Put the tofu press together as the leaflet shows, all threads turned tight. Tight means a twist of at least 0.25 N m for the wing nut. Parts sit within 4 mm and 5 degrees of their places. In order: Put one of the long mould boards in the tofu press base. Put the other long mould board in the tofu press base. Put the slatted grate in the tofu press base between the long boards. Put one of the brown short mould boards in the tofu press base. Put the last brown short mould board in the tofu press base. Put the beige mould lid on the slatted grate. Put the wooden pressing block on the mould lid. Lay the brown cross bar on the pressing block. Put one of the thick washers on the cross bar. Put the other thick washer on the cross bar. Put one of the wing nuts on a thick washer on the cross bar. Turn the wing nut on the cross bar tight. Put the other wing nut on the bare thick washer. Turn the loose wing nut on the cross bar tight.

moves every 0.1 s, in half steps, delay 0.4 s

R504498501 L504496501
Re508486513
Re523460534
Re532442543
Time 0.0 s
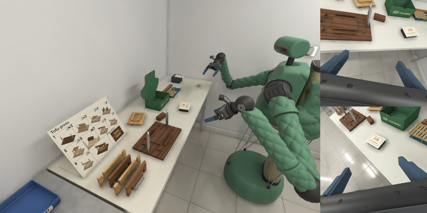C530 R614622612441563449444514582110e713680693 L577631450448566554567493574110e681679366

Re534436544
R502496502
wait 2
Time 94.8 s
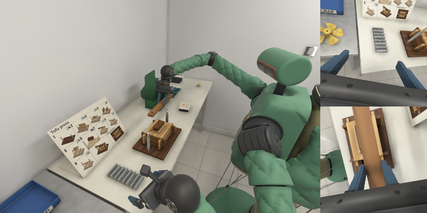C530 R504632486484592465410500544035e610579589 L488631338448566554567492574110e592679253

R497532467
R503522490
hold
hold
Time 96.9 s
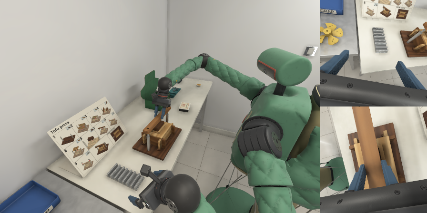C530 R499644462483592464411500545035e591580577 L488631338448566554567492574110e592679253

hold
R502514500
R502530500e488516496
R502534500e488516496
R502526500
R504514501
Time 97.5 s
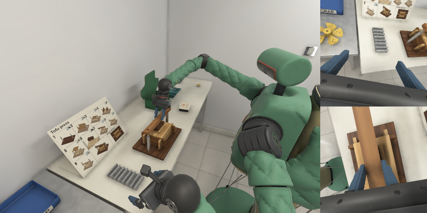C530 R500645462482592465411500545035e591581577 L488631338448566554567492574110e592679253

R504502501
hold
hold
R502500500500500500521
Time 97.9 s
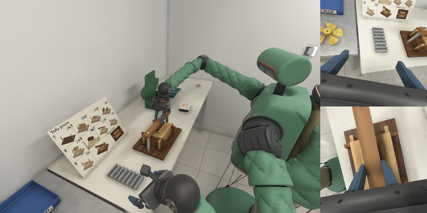C530 R499652462483592464410500545035e590584577 L488631338448566554567492574110e592679253

hold
hold
hold
hold
hold
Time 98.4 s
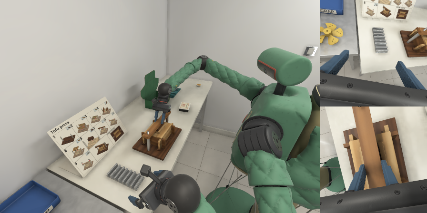C530 R499652462482592465410500545036e590584577 L488631338448566554567492574110e592679253

R504496501
hold
R504496501
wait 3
R504466501
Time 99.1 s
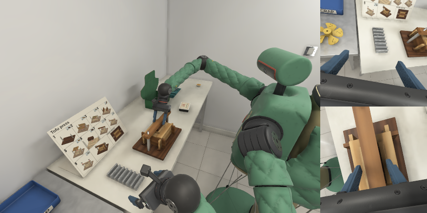C530 R500653462482592465410500545056e590584577 L488631338448566554567492574110e592679253

R503438505
R506436517500506500500
R509448536502510500500
R512464565502516498500e541478522
R517476588503522496481e556478531
R519488604505528497500
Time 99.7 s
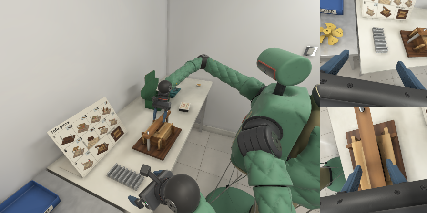C530 R500646462482592465411500545056e591581577 L488631338448566554567492574110e592679253

R520496606505528497500
R520502608505528497500
R520506606507528497500
R520510608505530497500e561498527
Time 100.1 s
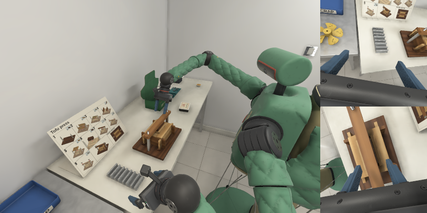C530 R502638475480593468417500555056e601576583 L488631338448566554567492574110e592679253

R520512606505530497500e557500525
R520512608503528496500e557508525
R520514606502528498500e555512523
R520516608502528500500e557516523
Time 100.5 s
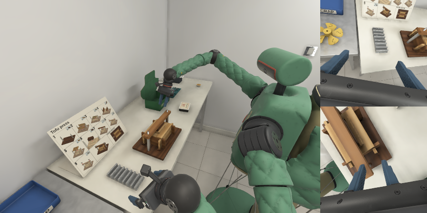C530 R506639499476594476430500572037e617575591 L488631338448566554567492574110e592679253

R521514604500528500500e556516521
R520514606500528500500e552516518
R520514606500530500500e550516516
R521514604502528500500e547514513
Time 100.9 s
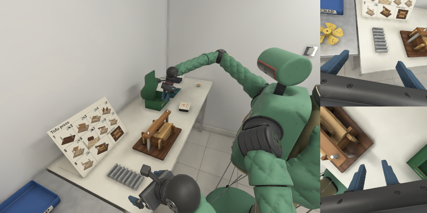C530 R510642522473595484448500585037e632576597 L488631338448566554567492574110e592679253

R520516606502528500500
R520516608500530500500
R520516610500530500500
R522514609500528500500e535514507
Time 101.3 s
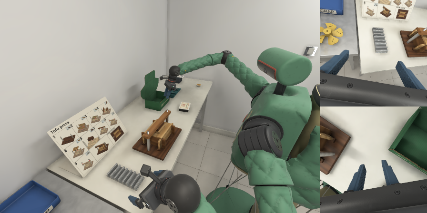C530 R514646545470595489467500595037e645580601 L488631338448566554567492574110e592679253

R520514606502528500500e530508505
R520514608502530500500e526510504
R521514604500528500500e521516505
R522514607500528500500e519516505
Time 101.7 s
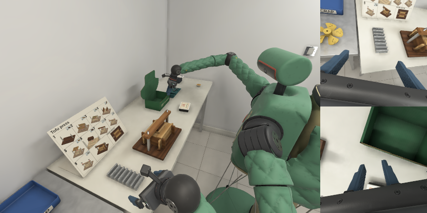C530 R518650569469595496489500599037e656584604 L488631338448566554567492574110e592679253

R523516605502528500500e516510502
R521514604502528500500
R521512604502528500500
R522514607500530500500
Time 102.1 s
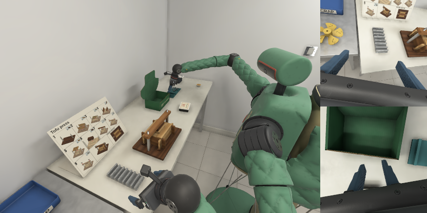C530 R522654592469595503510500599037e664586605 L488631338448566554567492574110e592679253

R523516605500528500500e498508502
R523516605501528496500
R522514607499530494500
R523516603494528489500
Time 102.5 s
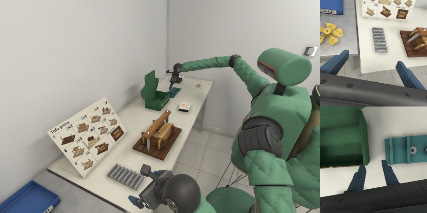C530 R526657615471595510531500595037e668589606 L488631338448566554567492574110e592679253

R525516601490528484500
R525516599489528482500e436506496
R524514597487528482500e426506493
R524512595485528481500
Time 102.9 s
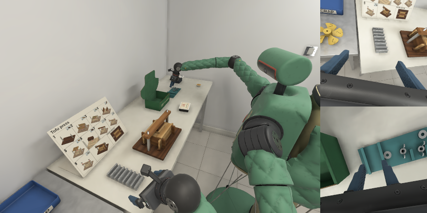C530 R531661639476596514551500586037e667591606 L488631338448566554567492574110e592679253

R524514595486528484500
R520512582489524490500
R515508563495518495500
R509502534
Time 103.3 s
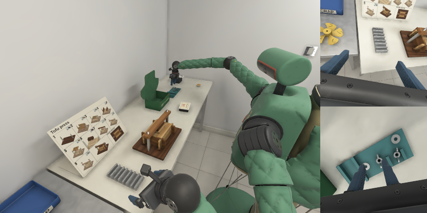C530 R536665661490599508568500573037e656593606 L488631338448566554567493574110e592679253

hold
hold
hold
hold
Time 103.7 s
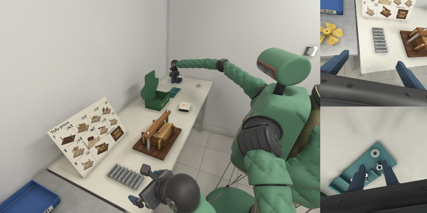C530 R540669679500600500580500560037e642598604 L488631338448566554567493574110e592679253

hold
R500498498
R498498498
hold
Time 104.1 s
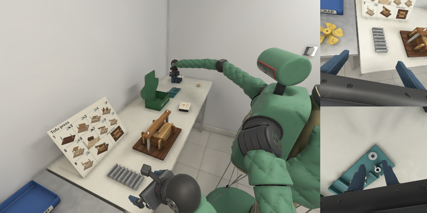C530 R541669680500600501581500559037e641598604 L488631338448566554567493574110e592679253

hold
R502498498
hold
R502506498
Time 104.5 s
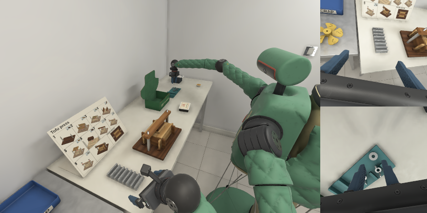C530 R540669680500600501581500559037e641598604 L488631338448566554567493574110e592679253

R502526498
R502548500
R502560500498502500500
R502558500
R502544498500500500500
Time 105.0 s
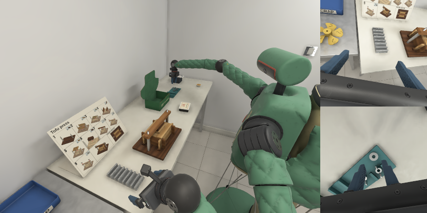C530 R540670680500600501581500559037e641598604 L488631338448566554567492574110e592679253

R502522498
hold
hold
R502498498
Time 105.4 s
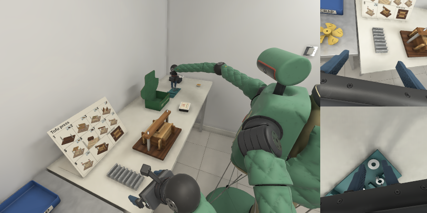C530 R540683680500600500581500559037e639604604 L488631338448566554567493574110e592679253

hold
R502498498500500500463
hold
hold
hold
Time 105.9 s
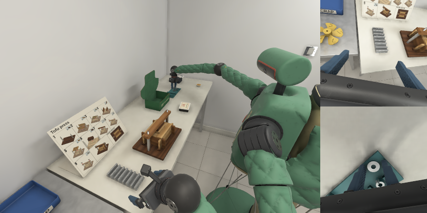C530 R540685680500600500581500559037e639606604 L488631338448566554567492574110e592679253

R502486500
R502456500e491482495
R501434494e492470497
R499436480
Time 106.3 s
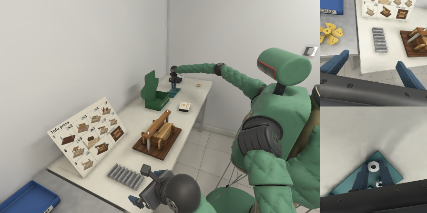C530 R540685680500600500581500559025e639606604 L488631338448566554567492574110e592679253

R498456475
R498478486
R501492496500500500500
hold
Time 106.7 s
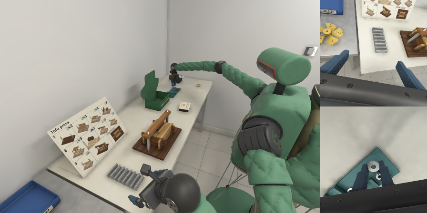C530 R540676679500600500581500559025e640601604 L488631338448566554567493574110e592679253

hold
hold
hold
R504496499
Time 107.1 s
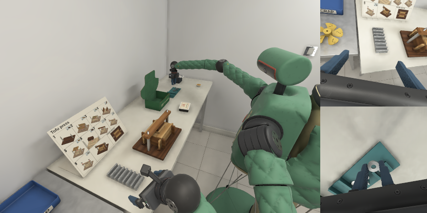C530 R539672677500600500581500559025e642598604 L488631338448566554567492574110e592679253

R504496499
hold
R502496498
hold
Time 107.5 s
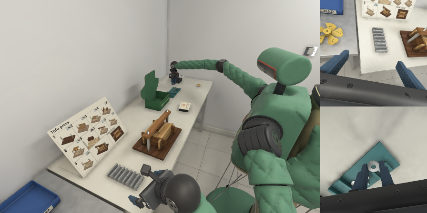C530 R539672677500600500581500559025e642598604 L488631338448566554567492574110e592679253

R503496496
R495486467504500503500
R484474431507500505500
R478464408513500510500
R477466399516500515500
R475470397518500515500e542470500
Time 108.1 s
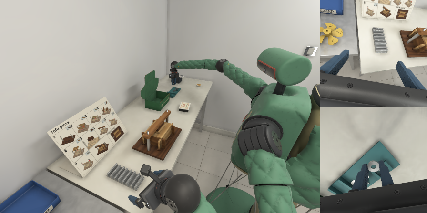C530 R540672676500600501581500559025e643598604 L488631338448566554567492574110e592679253

R473474397520500515500
R473474397518500515500
R475476397514500512500
R477476395509500507500e495478495
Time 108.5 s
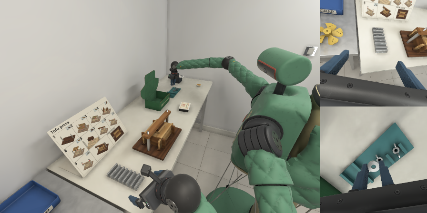C530 R535665656492599512581500559025e655592605 L488631338448566554567492574110e592679254

R478476393e481476493
R478478393e469482493
R478480393e467482493
R479480396e463478490
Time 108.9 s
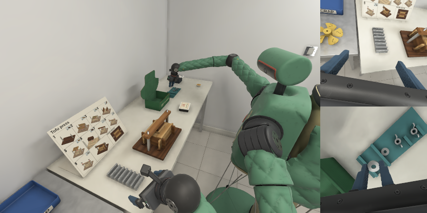C530 R528661633483595524581500559025e662587605 L488631338448566554567492574110e592679253

R478480391e459478490
R480480394e457482489
R479478396e451478487
R479480396e448478484
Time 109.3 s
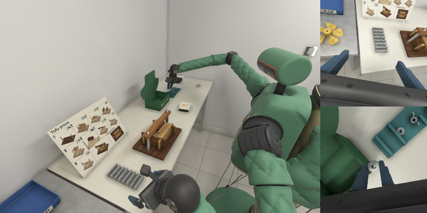C530 R523656610482595525581500558025e658581604 L488631338448566554567492574110e592679253

R478480393e442476481
R480482394e442480481
R480482394e439478479
R480482392e435476474
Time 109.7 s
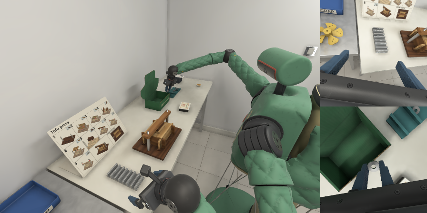C530 R518652587482595525581500558025e650576601 L488631338448566554567492574110e592679253

R479480396e434478472
R479480396e430480469
R480482394e426478465
R480482394e427478461
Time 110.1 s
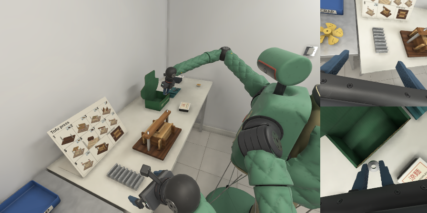C530 R512649563482595525581500558025e638571597 L488631338448566554567492574110e592679253

R478482391e424480456
R478482391e424482454
R480482394e423482450
R481482396e425482448
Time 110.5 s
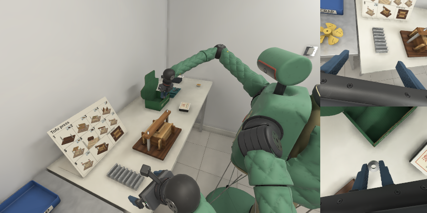C530 R507645540482595525581500558025e625565591 L488631338448566554567492574110e592678253

R480482394e422484442
R479484396e424488440
R480484394e425488436
R480484394e427488432
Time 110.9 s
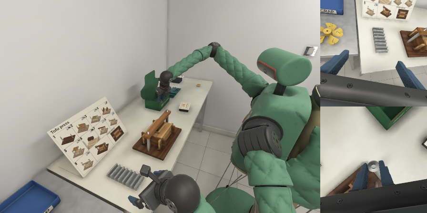C530 R502642516482595525581500558025e610560581 L488631338448566554567492574110e592679253

R480484392498498500500e428492430
R480484392492500497500e429502433
R480486392487500492500
R483490388484500487500
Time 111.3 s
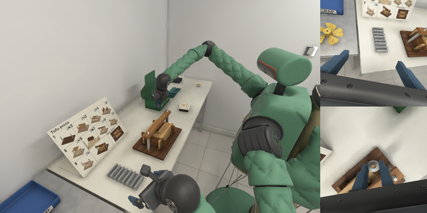C530 R497639493482595525581500558025e594555568 L488631338448566554567492574110e592678253

R484490390480500487500
R485490386478500487500
R483492386478500485500
R484496392484500487500
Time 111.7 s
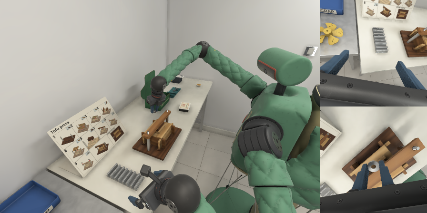C530 R492636469487597519581499559025e580554555 L488631338448566554567492574110e592678253

R484502403489500492500
R488514429492500497500
R495526465
R502522490
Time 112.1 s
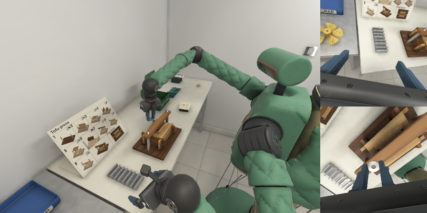C530 R487635444498600504581499559025e567561543 L488631338448566554567492574110e592678253

R504506501
hold
hold
R500510500
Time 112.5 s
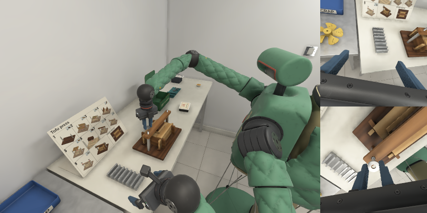C530 R484639431501600500581499559025e559566533 L488631338448566554567492574110e591678253

R500522502500498502500
R502524502
R504516501
R504514501
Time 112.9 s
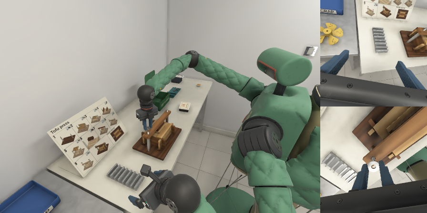C530 R485640432500600500581500559025e559566533 L488631338448566554567492574110e592678253

R502510500
R502504500
hold
hold
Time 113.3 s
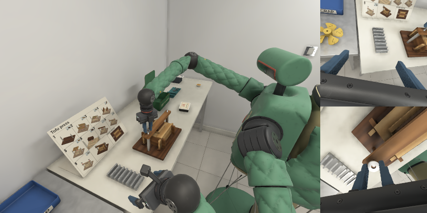C530 R484645432500600500580500559025e558568533 L488631338448566554567492574110e592678253

hold
hold
R504498503
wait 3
R502508502
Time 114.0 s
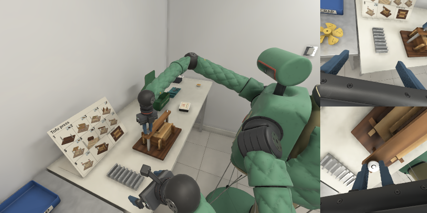C530 R484647432500600500580500559025e558569533 L488631338448566554567492574110e592678253

R502520502
R502516502
hold
hold
R502498500500500500513
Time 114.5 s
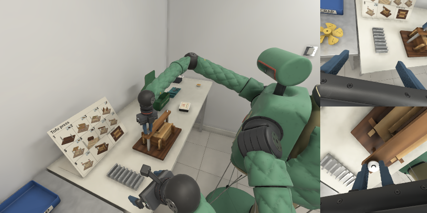C530 R484647432500600500580500559025e558570533 L488631338448566554567492574110e592678253

hold
hold
hold
hold
hold
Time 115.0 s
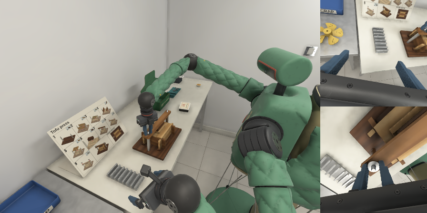C530 R484650432500600500580500559025e557571533 L488631338448566554567492574110e592678253

R504472503e500484488
R505450507502502500500e505474491
R509450524502504502500
R513470545502506502500
R517482575506510503500
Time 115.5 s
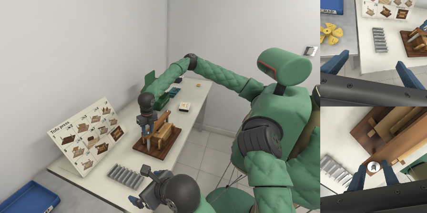C530 R484650432500600500580500559038e557571533 L488631338448566554567492574110e592678253

R522490596511512506500
R523496605517514511500
R524498609522514513500
R524500609525514512500
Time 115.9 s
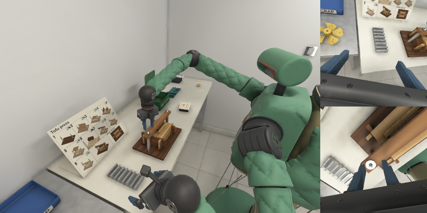C530 R485641437499600501582500557038e562565537 L488631338448566554567492574110e591678253

R524502609523516512500
R524504609517516509500e543478535
R526504611513514506500
R528504609508514503500
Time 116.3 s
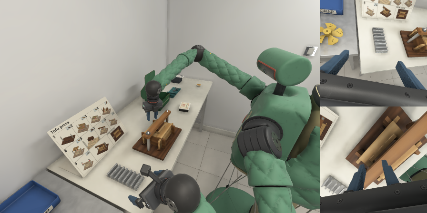C530 R490641459493599513587500549038e572558548 L488631338448566554567492574110e592678253

R528506605504514501500
R526508605502516500500
R527508603500514500500e548510546
R527508603500514500500
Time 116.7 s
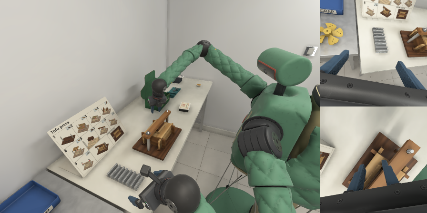C530 R495642483488596527592500538038e584553557 L488631338448566554567492574110e591678253

R527506603500514500500
R527508603502514498500
R528508605502516500500
R529510604500516500500e549516538
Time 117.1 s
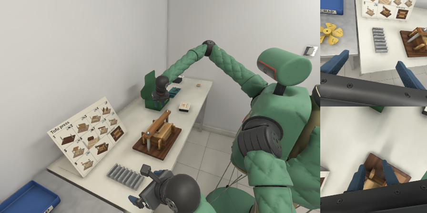C530 R500644506491595529596500528038e597554569 L488631338448566554567492574110e592679253

R527510601500514500500e546514531
R527508603500514500500e544518531
R528510605500514500500e546522531
R527510603502514500500
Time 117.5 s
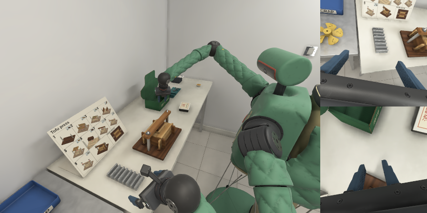C530 R506647529495595531599500517038e610558580 L488631338448566554567492574110e592679253

R526512605502516500500
R527510603500516500500
R528510605500514500500e537520522
R527510603502514500500e534516517
